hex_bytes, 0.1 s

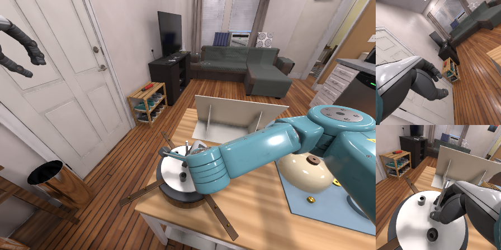R -3 378 269, -39 90 20, 47 1 88, 19, tips 14 29 124, 21 63 125, 4 64 125. L -387 80 334, -1 94 34, 5 34 -94, 33, tips 15 -23 124, 21 -71 125, 4 -71 125. Base. Head 0 39. Camera 544, 0 63 78, 100 0 0

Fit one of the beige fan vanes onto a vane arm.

7FB7FA7FD7E27FC83AF457FB7E680C80A81C80B800800800800800800800800800A91800800800800800800800800800800800800800800
